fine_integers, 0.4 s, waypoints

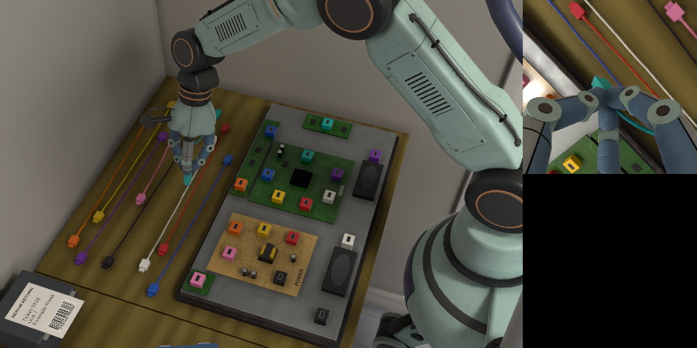R 551 -19 959, 5 28 -96, 27 -93 -25, 0, tips 0 -10 147, 6 0 147, -7 3 147. Base. Camera 149 717 1907, 21 -61 -76, -94 -33 0
55074,-1881,95932,-28421,-3872,-1217,4,0,-993,14656,614,48,14686,-746,281,14729,0,0,0

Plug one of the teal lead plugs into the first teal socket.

48495,-7333,98932,-30547,-9635,-3115,0,0,-436,14374,-339,-162,14200,170,-64,14224,46,-57,-2
